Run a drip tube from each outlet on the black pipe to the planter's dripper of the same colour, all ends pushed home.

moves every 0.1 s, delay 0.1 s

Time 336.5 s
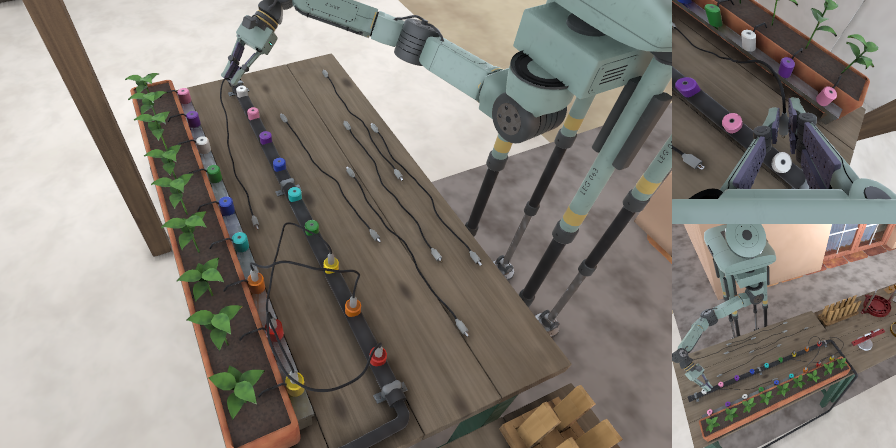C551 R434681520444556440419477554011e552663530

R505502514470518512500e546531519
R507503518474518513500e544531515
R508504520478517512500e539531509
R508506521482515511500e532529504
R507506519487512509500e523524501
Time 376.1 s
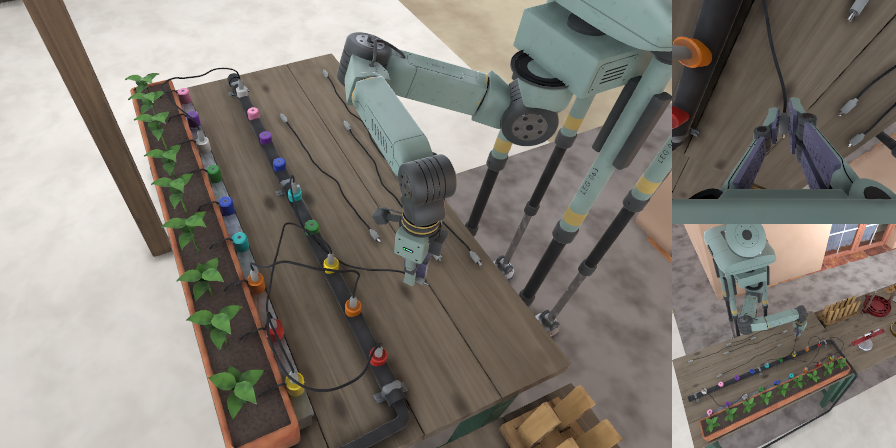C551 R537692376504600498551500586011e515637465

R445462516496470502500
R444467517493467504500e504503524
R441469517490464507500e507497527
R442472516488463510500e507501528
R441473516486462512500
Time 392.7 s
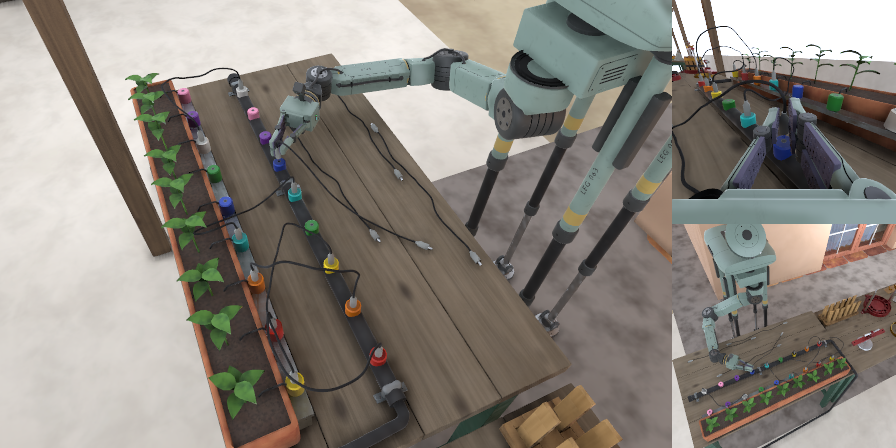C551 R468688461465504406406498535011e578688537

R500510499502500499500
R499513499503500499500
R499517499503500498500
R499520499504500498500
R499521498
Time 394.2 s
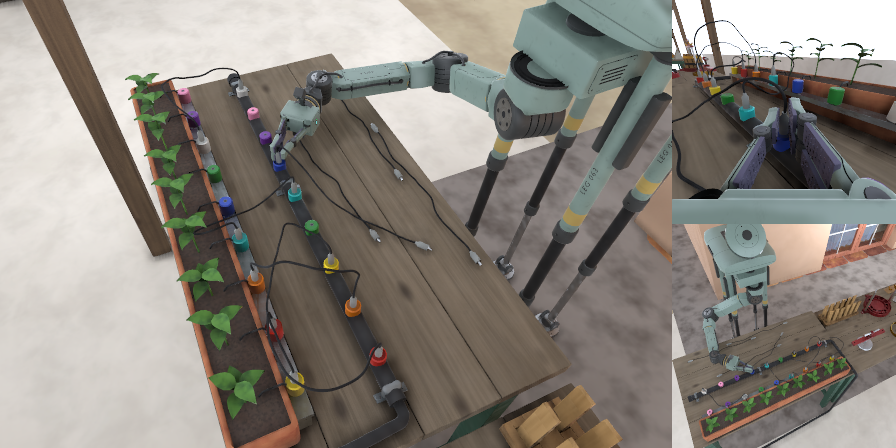C551 R468692461465504406406498535011e578689536

hold
hold
hold
R502501503
R504501511
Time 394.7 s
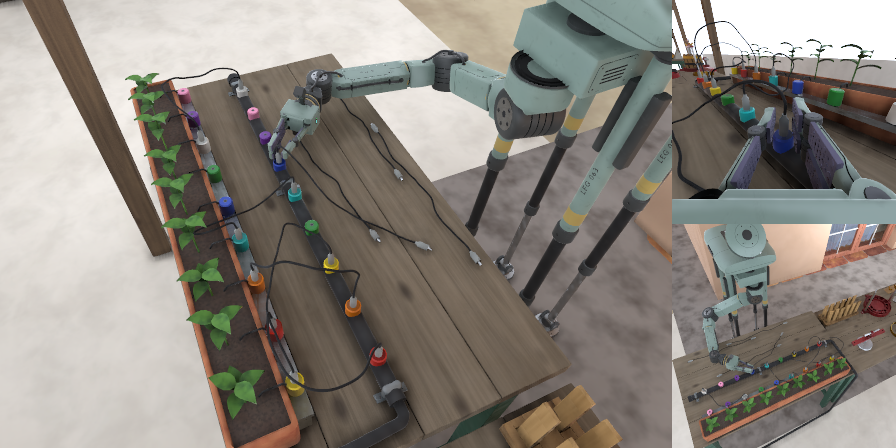C551 R468691461465504406406498535021e578689537

R508496522500501497500
R513487534502501491500
R513477535505502479500
R510471525507504463500
R505467511508508453500e495394508
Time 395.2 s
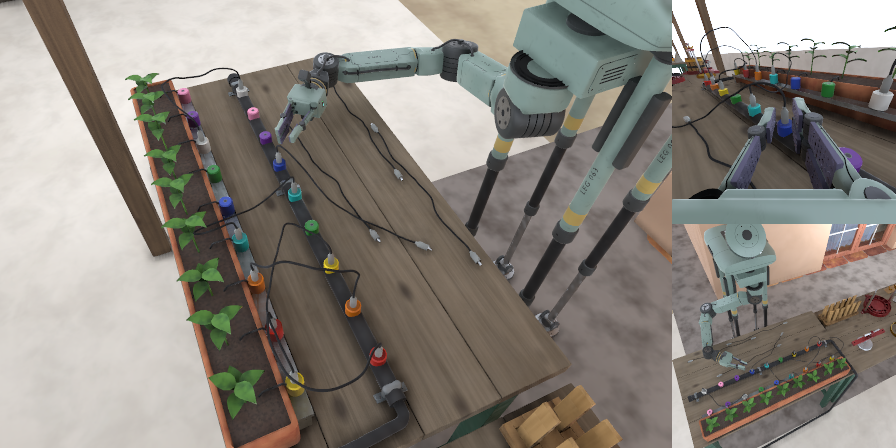C551 R472688471464508407407506536021e584679541

R502463505508511453500
R501462502506512461500
R500470501504509475500
R500482500502505487500
hold
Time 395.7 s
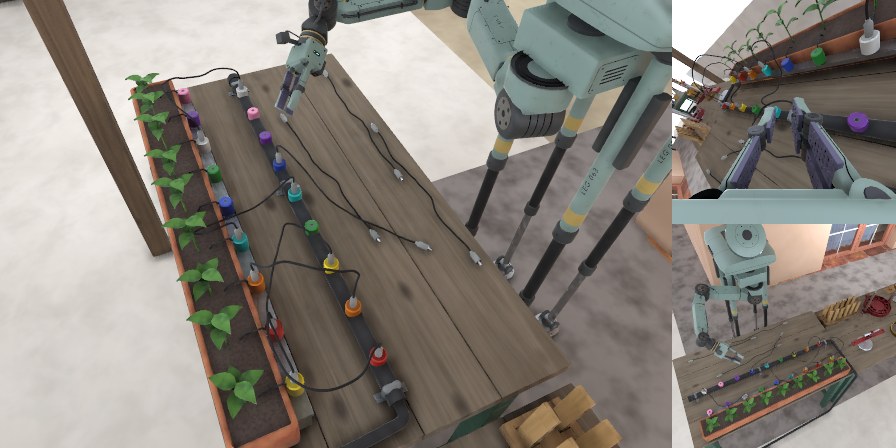C551 R474669476470546416441560554021e582634539

R500498500
hold
hold
hold
R501501497500500499500
R503501491500499496500
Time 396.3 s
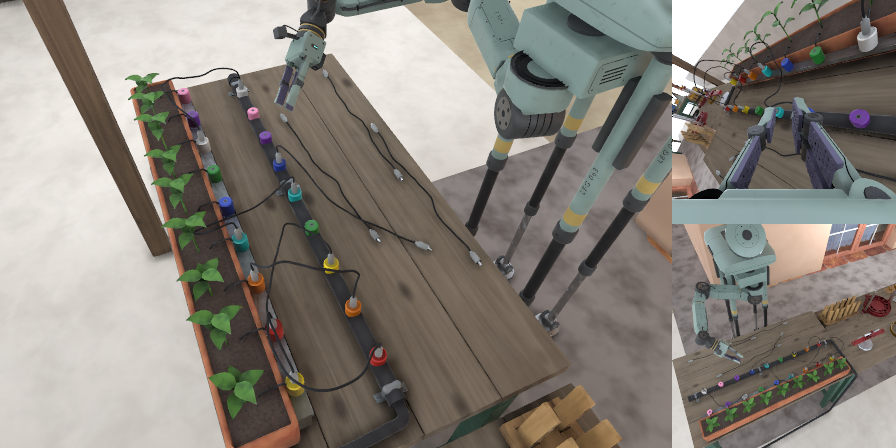C551 R474667476471547417445563555021e582631538

R506502484500497494500e492499498
R509503478500496491500e490504499
R512505472501495488500e488504498
R516506467502495485500e486504497
R519506464503495483500e484503496
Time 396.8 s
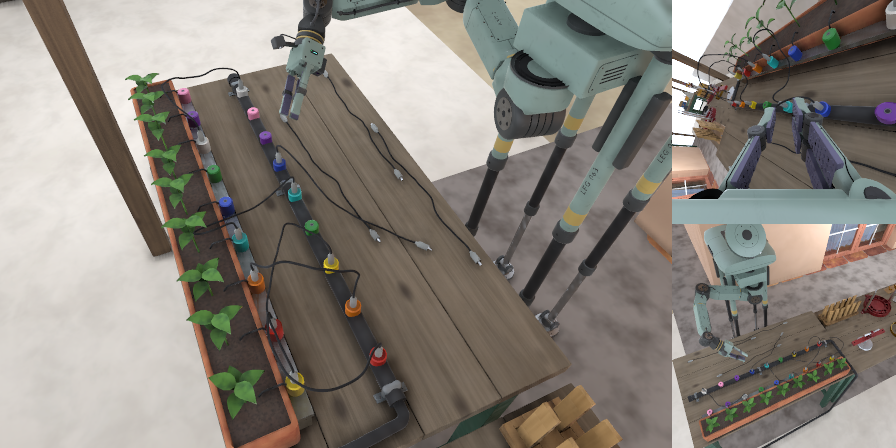C551 R477668469479550416449568553021e578632538

R523507462505495481500e481504495
R525508461507495480500e477505493
R528509461510495480500e475506492
R530510462513496479500e473506490
R532510465515498479500e473506489
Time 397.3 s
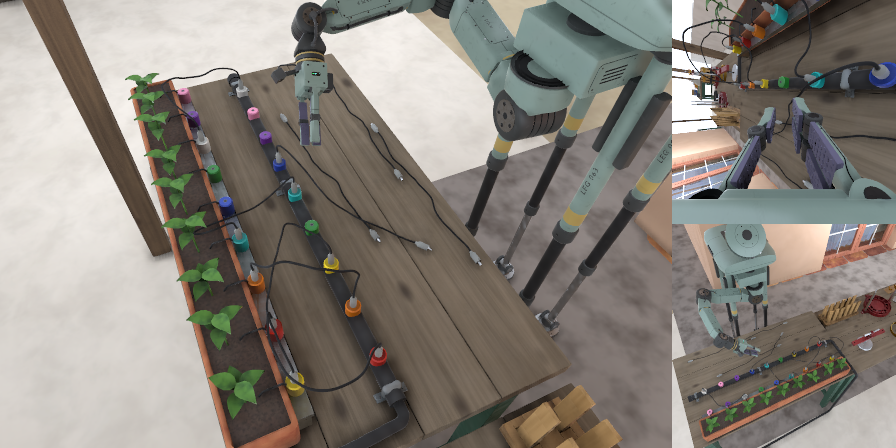C551 R490672448507561421470577557021e568634535

R532511468517500481500e474506488
R531511471520501483500e472506486
R529510475522503485500e471507484
R528509478523505488500e472506483
R525509481523507491500e474508484
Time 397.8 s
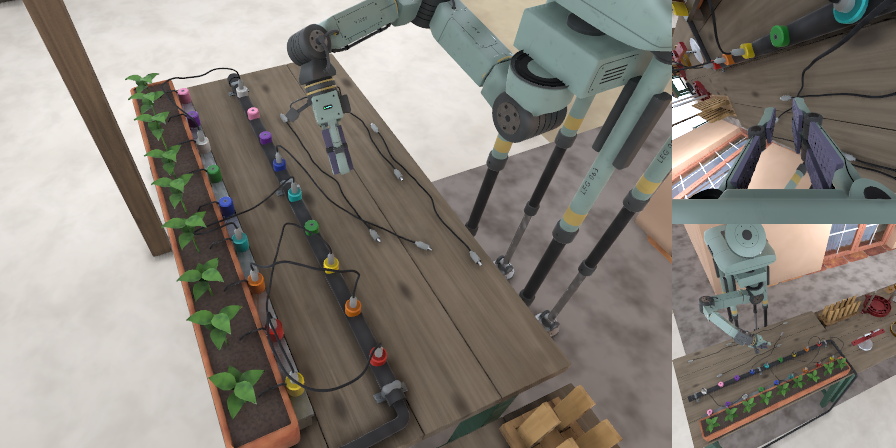C551 R504677434528576441491563577021e554637528

R521508484523509494500e474507482
R518507486523511497500e475508482
R515505488521513500500e477506481
R512503489519514503500e479505481
R509503491517514505500e481505482
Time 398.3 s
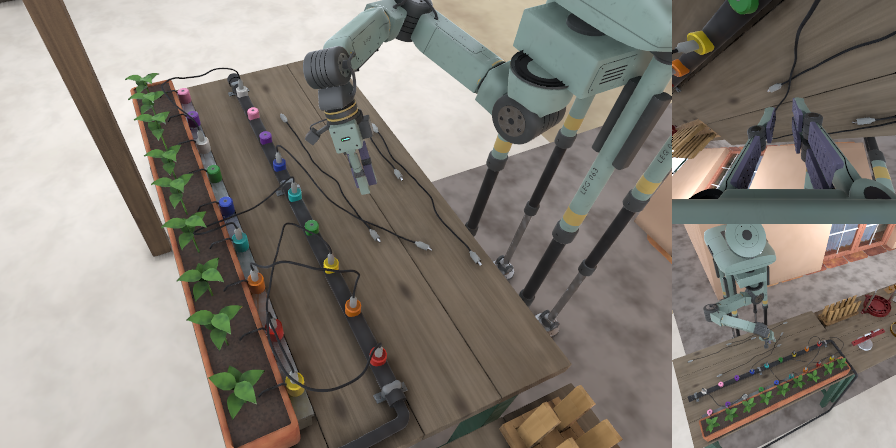C551 R516681424529592473513524596021e541640519

R507502492515514506500e482505482
R505500492513514507500e483505482
R504499492510513507500e485505483
R503498493507511507500e488504485
R501498494506510507500e490503488
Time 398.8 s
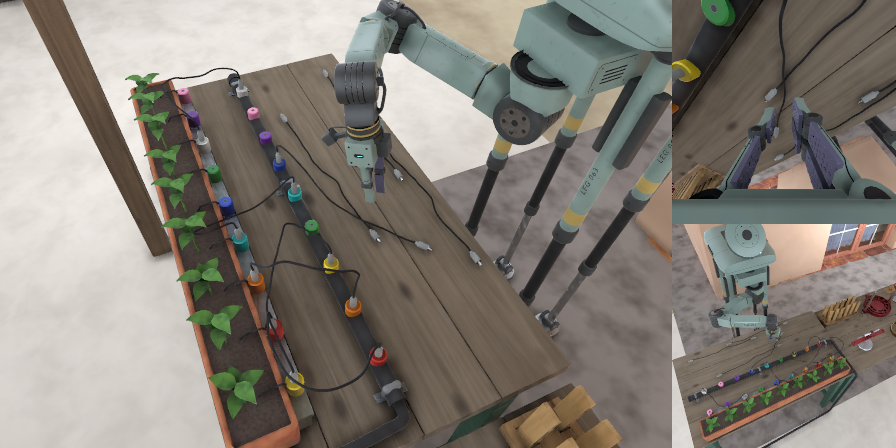C551 R520682420515599492535503594021e532643510

R501498495504509506500e492504490
R501499497503507504500e494503492
R500499498502505503500
hold
R500500499
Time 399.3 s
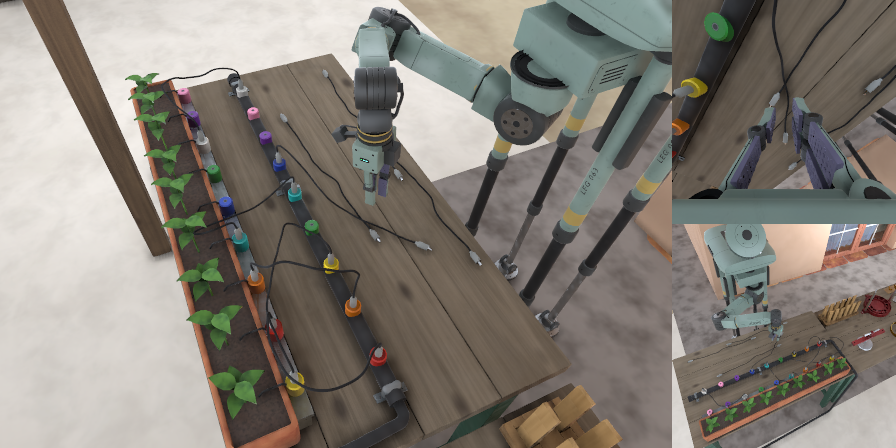C551 R520681418504600498548500588021e528644506

hold
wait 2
B497503500
B491511500
B483521500
B477530499
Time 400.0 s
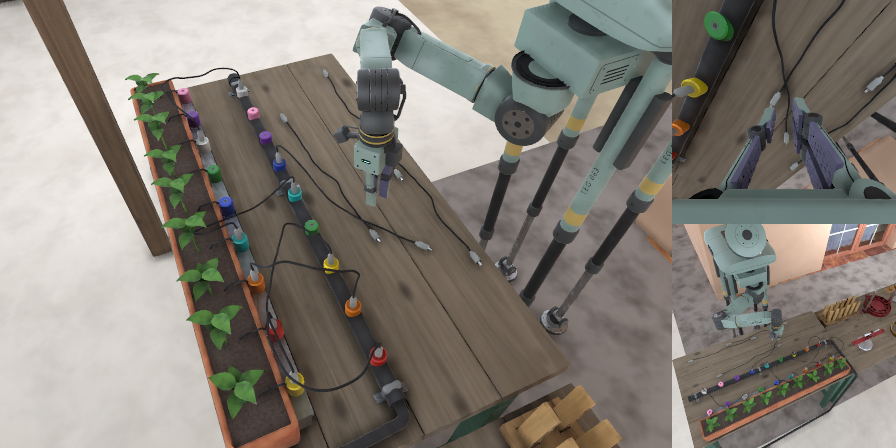C551 R522681417504600498549500587021e530644504

B472535499
B470537499
B472534500
B477529500
B484521500
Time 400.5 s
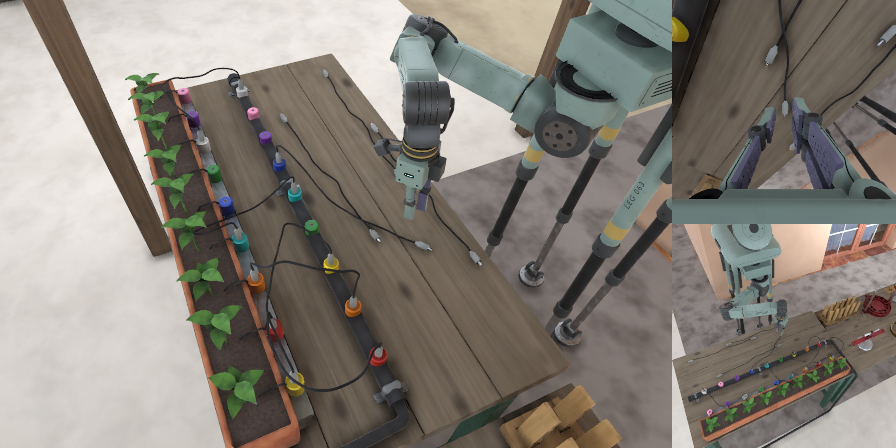C551 R541681407504600498549500587021e549644495

B491511500
hold
hold
hold
hold
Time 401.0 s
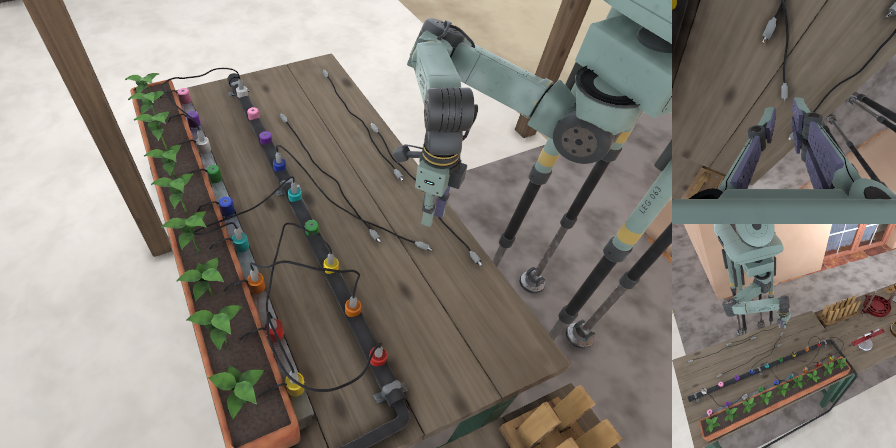C551 R547681404504600498549500587021e556643492

hold
hold
R499504500e502497502
R499509501e504494504
R497518502e506494507
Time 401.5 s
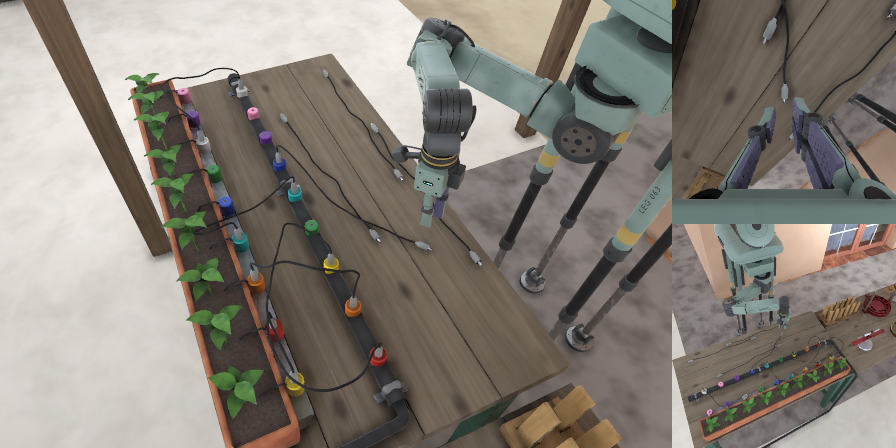C551 R547682404504600498549500587021e556643492

R496527503e505502508
R495535504500501500500e502514506
R495537504
R496536503500501500500
R498532502
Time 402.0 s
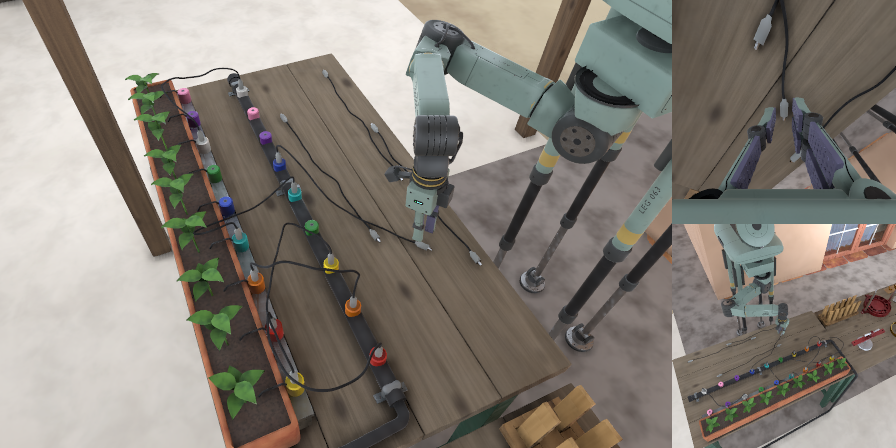C551 R545697405504600498550500587021e558646495

R499522501
R500513500
R500506500
hold
R500501500
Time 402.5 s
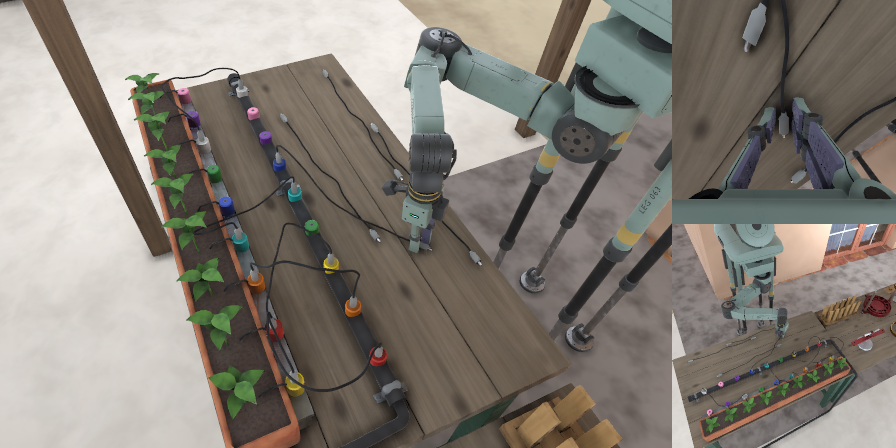C551 R545706406504600498550500587021e558651496

hold
hold
R500501500500500500479
hold
hold
R500501499
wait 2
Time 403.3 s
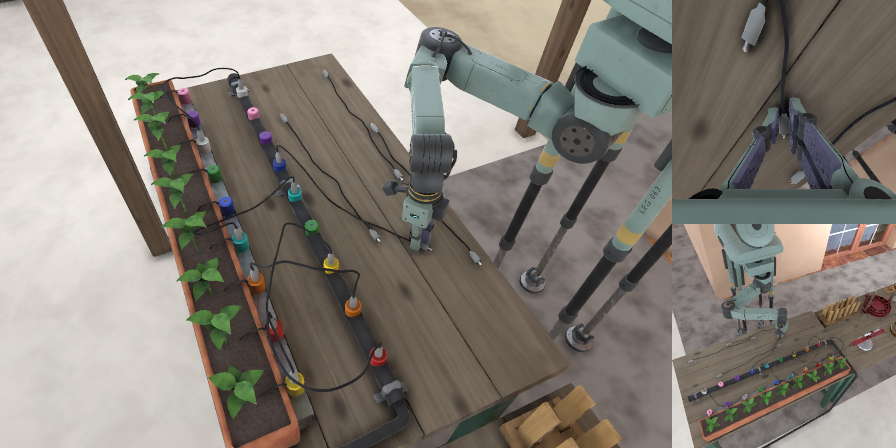C551 R545706406504600498550499587012e558651496

hold
hold
hold
hold
R499496500
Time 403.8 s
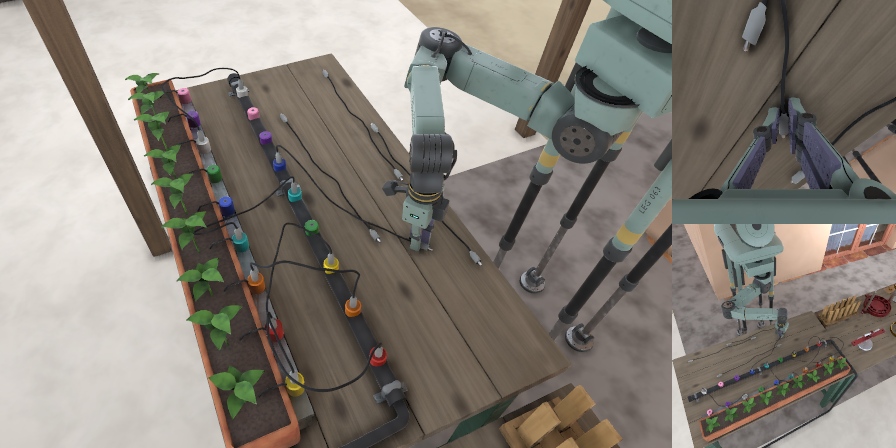C551 R545706406504600498550500587011e558651496

R499489501
R494478506
R486467513500499500500
R476461522500491500500
R469464529499477500500e514482512
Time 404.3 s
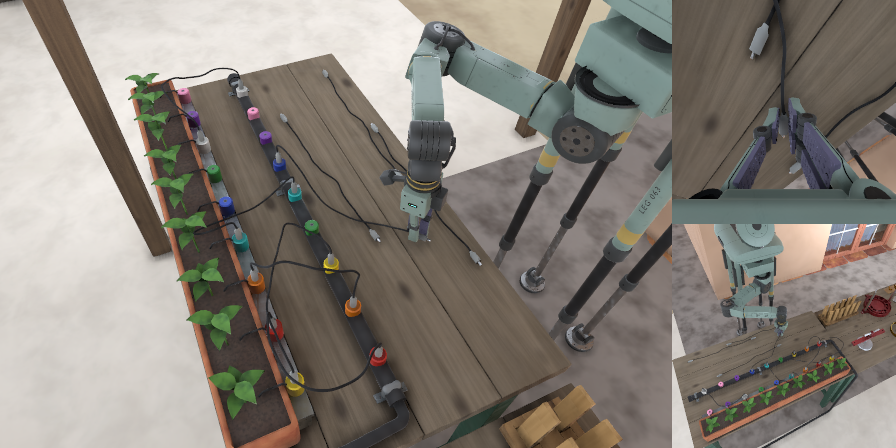C551 R542698408504600498549500587011e559647497

R465470533499464501500e518475514
R465476534498456501500e516478511
R467482531496453503500e517485513
R469487528491453505500e515504516
R471488526487454509500
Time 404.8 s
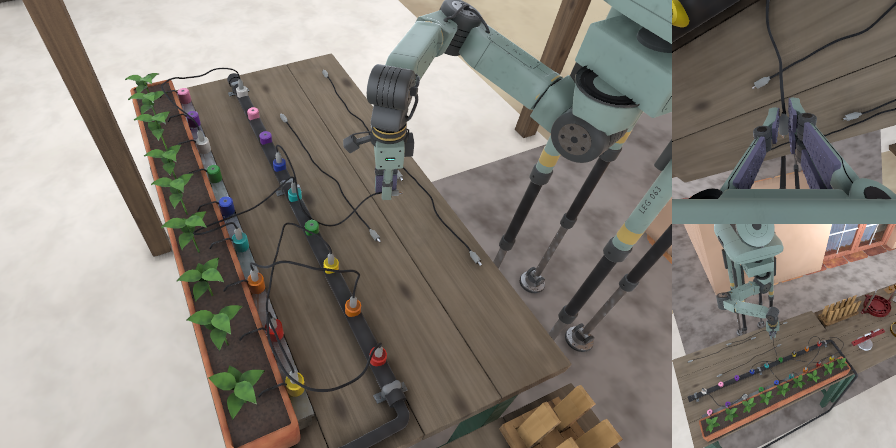C551 R525683424504600496491504600011e567638503

R471490526483454512500
R472491525481457516500
R473492524479460520500
R473492522478464523500
R474493521478468524500
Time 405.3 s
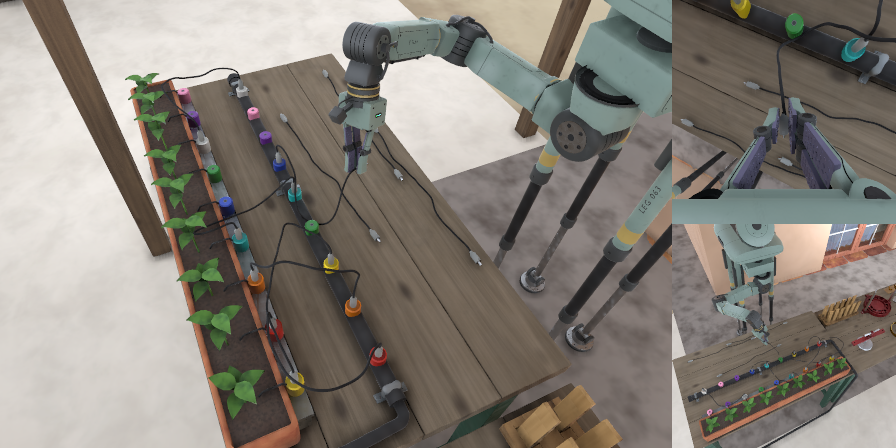C551 R511678437494594467423517561011e576655514

R478495518482476521500
R485497513487485515500
R491498508493492509500
hold
hold
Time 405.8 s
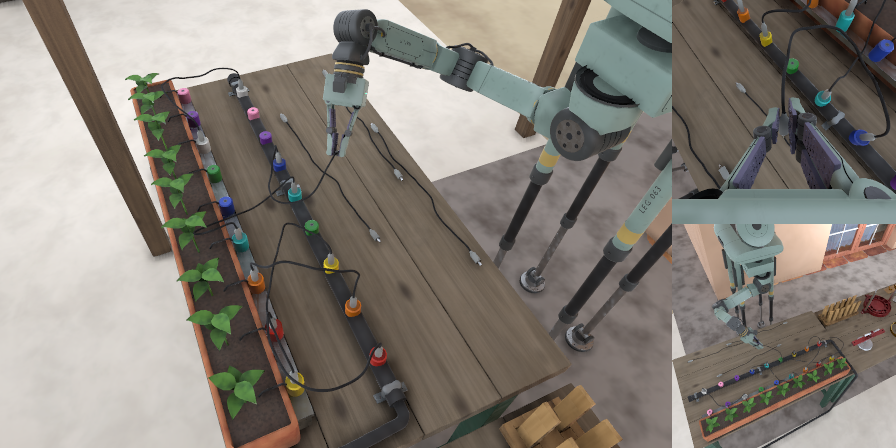C551 R501675445485577438403501525011e581674516

R500500499500500500500
hold
hold
hold
R498500497499499500500
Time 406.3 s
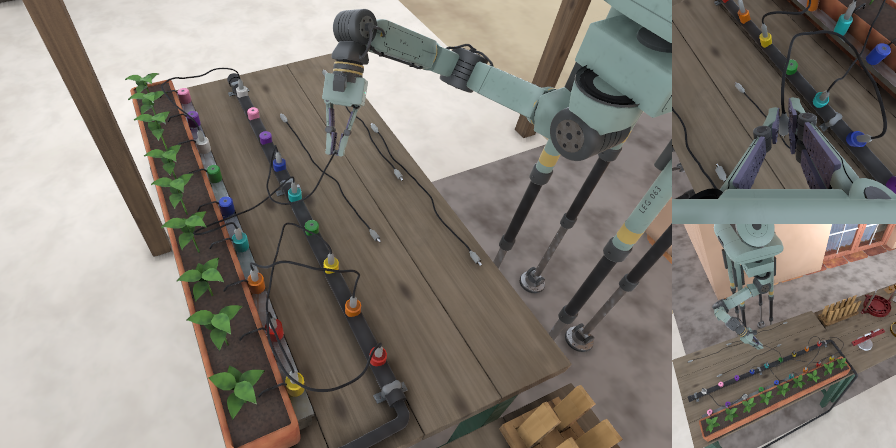C551 R501675445485577438403501525011e581674516

R492499492496497501500
R484497486493495502500e488500492
R476496481489493503500e483497489
R469495477486492503500e479497485
R464495475483494503500e477499482
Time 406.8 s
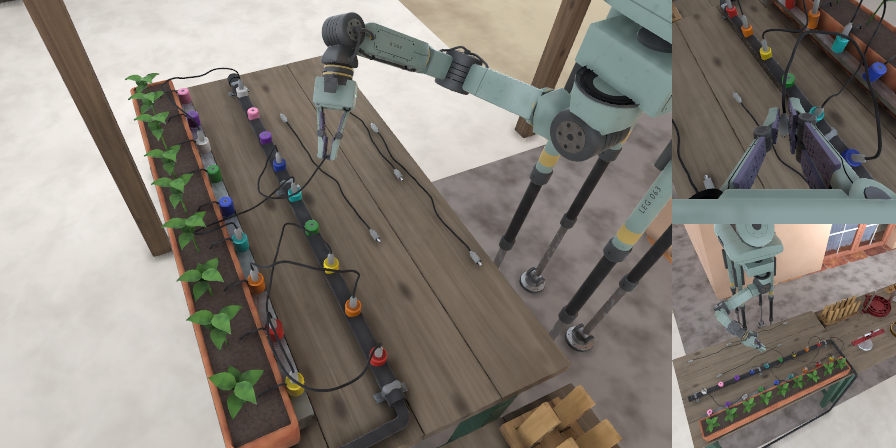C551 R495674440488570430402500518011e576674513

R458494474481495503500e475500478
R455495475480497504500e475501476
R451496477478500504500e474501474
R450499481479504503500e477503474
R450502485480506503500e479505473
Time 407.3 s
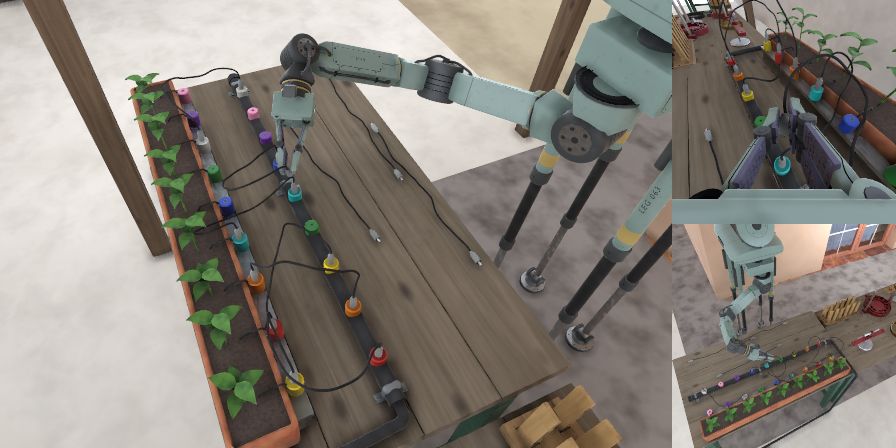C551 R474672427492543410400500509011e563673501

R451504489481508504500e481508473
R453506492482510504500e484508475
R460507496485510504500e488507479
R467508498489509503500e490507481
R477507500492507502500e494506487
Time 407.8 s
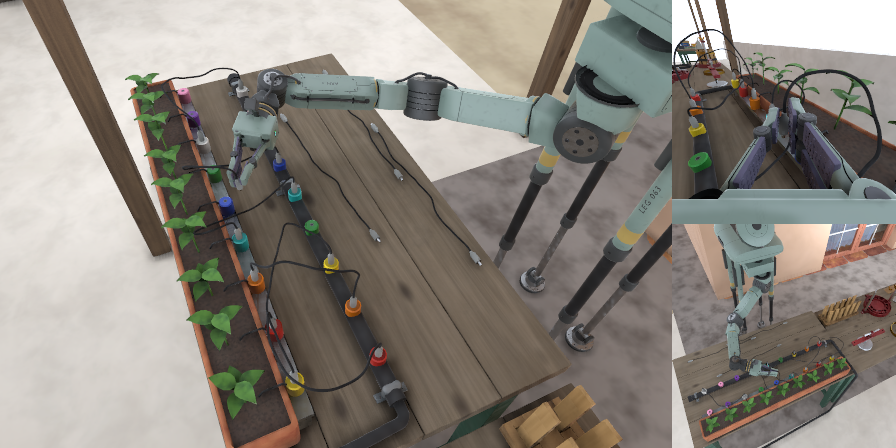C551 R450673422479512403402498521011e553675487

R485504500495505501500
hold
hold
R500500500
hold
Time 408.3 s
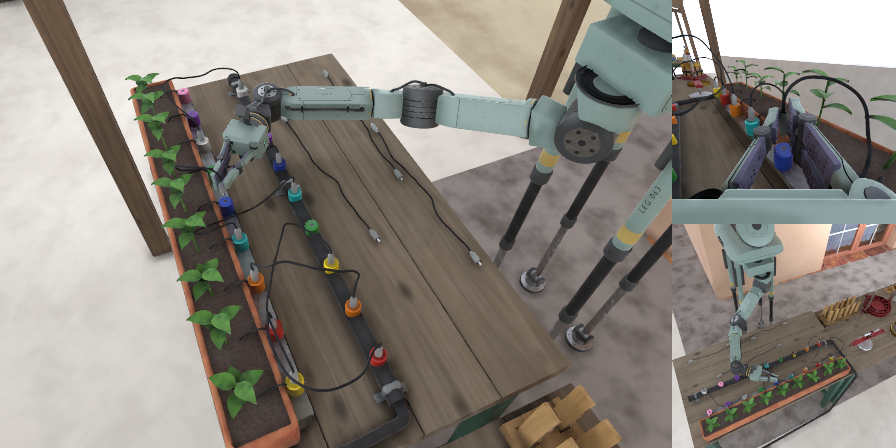C551 R444675422471504404404499528011e551677483

hold
hold
hold
R500505500
R499510499
